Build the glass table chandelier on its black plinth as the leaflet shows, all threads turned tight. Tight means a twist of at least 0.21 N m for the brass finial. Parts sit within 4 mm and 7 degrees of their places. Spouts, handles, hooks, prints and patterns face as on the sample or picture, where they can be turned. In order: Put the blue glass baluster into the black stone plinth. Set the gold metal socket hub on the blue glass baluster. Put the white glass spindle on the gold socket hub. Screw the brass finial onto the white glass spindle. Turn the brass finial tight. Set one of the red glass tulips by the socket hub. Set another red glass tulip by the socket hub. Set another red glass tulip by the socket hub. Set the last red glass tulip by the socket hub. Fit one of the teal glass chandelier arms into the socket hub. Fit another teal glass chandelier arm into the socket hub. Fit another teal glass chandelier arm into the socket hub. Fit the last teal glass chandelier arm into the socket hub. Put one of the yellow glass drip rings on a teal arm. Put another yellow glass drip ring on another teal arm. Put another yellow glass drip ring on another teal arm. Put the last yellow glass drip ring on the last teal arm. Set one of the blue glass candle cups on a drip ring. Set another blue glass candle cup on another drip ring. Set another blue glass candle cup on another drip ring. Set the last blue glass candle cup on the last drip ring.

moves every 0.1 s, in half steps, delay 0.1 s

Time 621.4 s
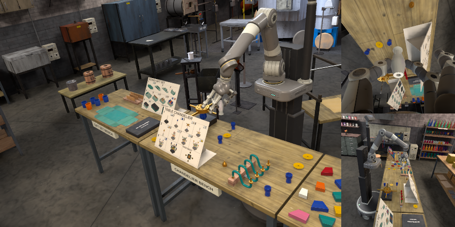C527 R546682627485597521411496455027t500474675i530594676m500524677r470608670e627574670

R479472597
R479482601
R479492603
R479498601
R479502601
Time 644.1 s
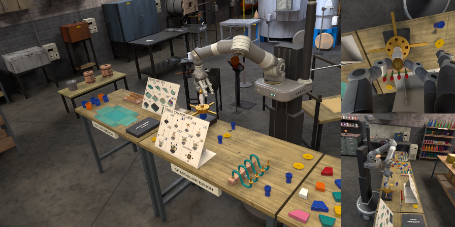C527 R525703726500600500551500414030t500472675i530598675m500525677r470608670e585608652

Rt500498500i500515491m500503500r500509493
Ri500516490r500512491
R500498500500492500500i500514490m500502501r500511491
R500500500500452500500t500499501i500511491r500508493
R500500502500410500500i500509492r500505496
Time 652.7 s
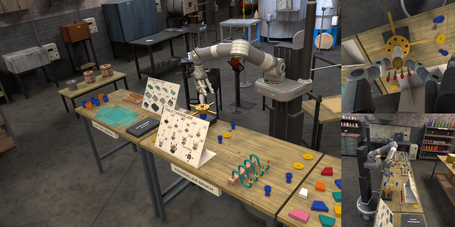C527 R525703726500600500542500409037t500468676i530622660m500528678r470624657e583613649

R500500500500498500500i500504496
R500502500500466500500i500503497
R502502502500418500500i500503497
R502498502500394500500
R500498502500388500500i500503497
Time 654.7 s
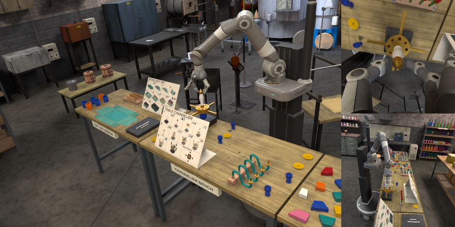C527 R525703726500600501412499547037t500468676i530619662m500528678r470624657e601580692

R500498500500396498500
R500500500498398500500
R502500500498398500500
R502500500500398500500i500503497
R500500498500398500500
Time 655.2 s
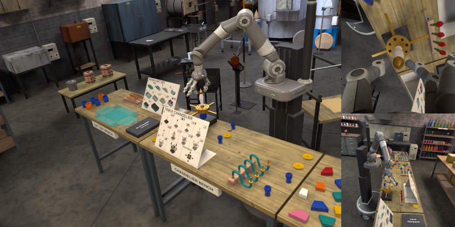C527 R525703726500600500409500458037t500468676i530619662m500528678r470624657e602579698

R500500498500400500500i500503497
R500500500500398500500i500503497
R500500502500398500500
R500500500500398500500i500505496
R500500500500398500500
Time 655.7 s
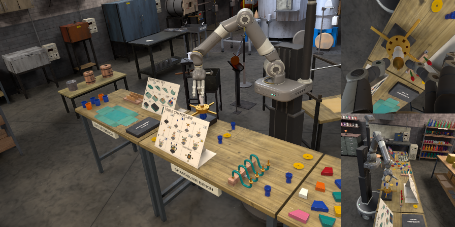C527 R525703726500600500496500400037t500468676i530616664m500528678r470624657e604579705

R502500500500398500500t500505500i500509492m500496500
R502500500500398500500
R500500502500416500500t500505500i500504496m500496500
R500500500500456500500t500505500m500496500
R500500500t500505500m500496500
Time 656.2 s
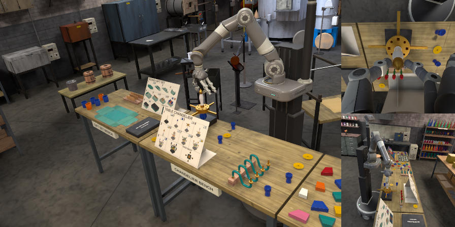C527 R525703726500600500567500426028t500473676i530621660m500525678r470624657e605579709

Rt500502499m500498499
Rt500510497i500502498m500486495r500496503
R500500500498516500500t500518493i500498501m500473489r500493506
R500500500500556500500t500522491i500495504m500468485r500492506
R500500498500590500500t500520491i500494505r500492506
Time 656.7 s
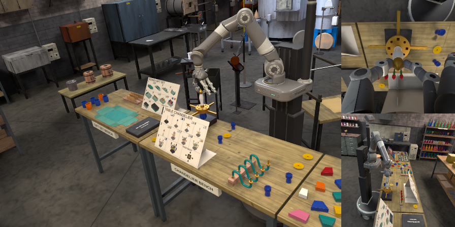C527 R525703726500600499560500420021t500477675i530617664m500521677r470620661e605579709

R500498498500602500500t500520492i500495503m500469487r500492506
R500498500500604500500t500519493i500496502m500471488r500492505
R500498500500602500500i500497502r500492505
R500498500500602500500t500517493i500493504m500473488r500492505
R498498500500602500500i500492505m500474489r500492505
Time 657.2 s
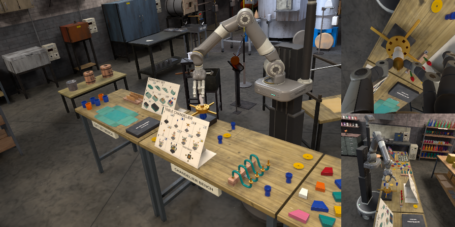C527 R525703726500600500457500410021t500477675i530608670m500521677r470607670e604579703

R498498500500602500500t500516494i500494503m500475490r500492504
R498498500500602500500i500495502r500491504
R498498502500602500500m500476490r500493504e493504470
R500500502500602500500t500515494i500495502
R500500502500602500500i500495502m500477491
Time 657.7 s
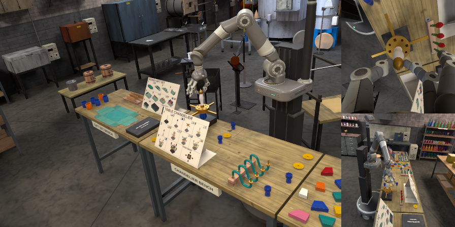C527 R525704725500600500401500486021t500477675i530599674m500521677r470596676e602580696

R500498502500602500500
R500500502500604498500r500499500
R500500502500606498500
R500500504502608500500
R502500504502608500500
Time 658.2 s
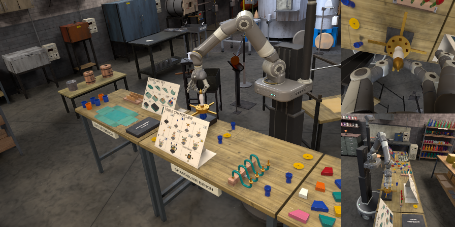C527 R525704725500600500429500571021t500477675i530595676m500521677r470594676e600581691

R502500502500608500500
R502500502500610500500
R504500502500612500500
R504500502500612500500
R504500502500612500500
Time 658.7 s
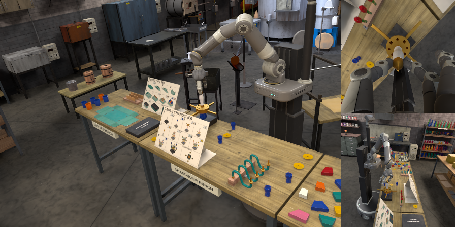C527 R525704726500600500528500596021t500477675i530595676m500521677r470594676e597584681

R504500500500614498500
R504500500500612498500
R502500498500612500500
R504500498500612500500
R502500498500612500500
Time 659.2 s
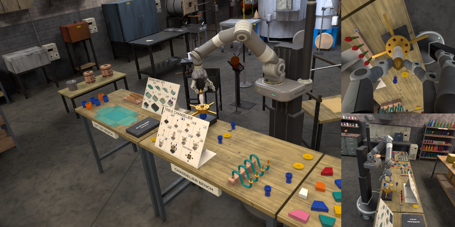C527 R525704726500600500600500508021t500476675i530595676m500521677r470594676e591594665

R502500498500612498500
R502500498500612498500
R502500498500612500500
R502500498500606500500t500513496m500482493
R500500500500570500500t500505499m500493498e478554465
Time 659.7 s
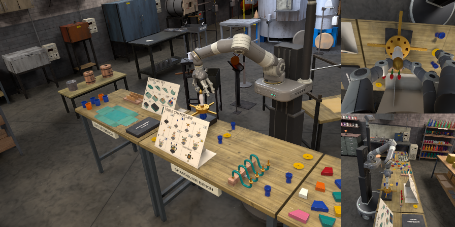C527 R525704726500600500554500416021t500476675i530595676m500521677r470594676e584610651

R500500500500530500500t500499500m500501500
Rt500498500m500502500e491522488
R500498500t500497500m500503500
Rt500496500m500503500e496512496
Rt500495500i500513493m500505500r500514493
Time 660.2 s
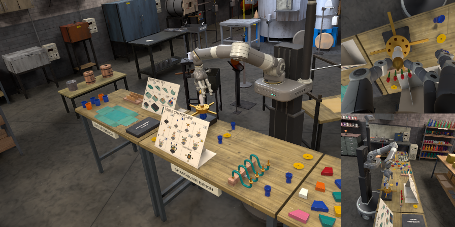C527 R525703726500600500542500409027t500473676i530595676m500524678r470594676e582615647

Ri500520489r500517491
R500500502i500520488r500517490
Ri500517488r500516489
Ri500511491r500514490
R500500500500478500500i500508494r500510492
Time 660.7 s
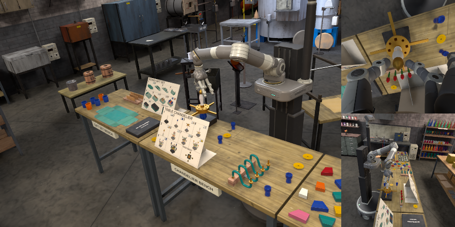C527 R525703726500600500543500410036t500469676i530619662m500528678r470617664e582616647

R500500500500432500500r500505496
R500498502500400500500r500503497
R502498502500388500500
R500500500500386500500
R500500500500388500500
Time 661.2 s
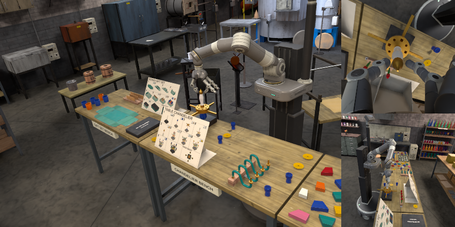C527 R525703726500600499594499467036t500469676i530624657m500528678r470622659e586605654

R500498500500388500500
R500498500500388500500i500500499
R500500500500388502500
R498500500500388502500i500501499
R500498500500390500500
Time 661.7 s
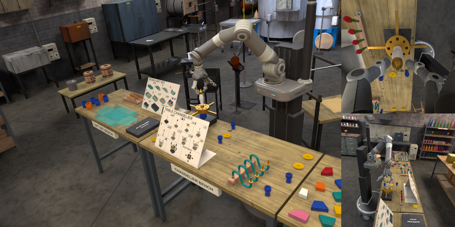C527 R525704726500600500572500569036t500469676i530624657m500528678r470622659e593591669

R500498498500388500500
R500500498500388500500
R500500500500388500500
R500500500500390500500
R500500500500392500500
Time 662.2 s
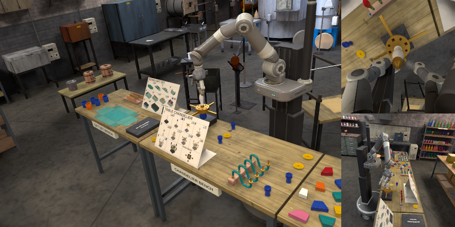C527 R525703726500600501471499596036t500469676i530625657m500528678r470622659e598584682

R500500500498392500500
R500500500500394500500
R500498500500394500500
R502500498500392500500
R500500500500394500500
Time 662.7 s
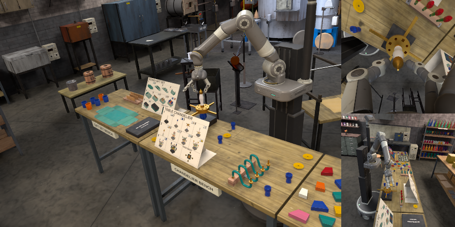C527 R525704726500600500401500512036t500469676i530625657m500528678r470622659e601580694

R500500500500396500500
R500500500500398500500
R502500500500398500500
R502500500500398500500
R500500500500398500500
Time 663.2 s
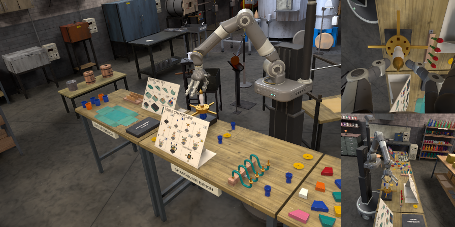C527 R525704726499600500437500422036t500469676i530625657m500528678r470622659e603579701

R500500502500398500500
R500500502500398500500
R500500500500398500500
R500500500500398500500t500505500m500496500r500502498
R500500500500400500500
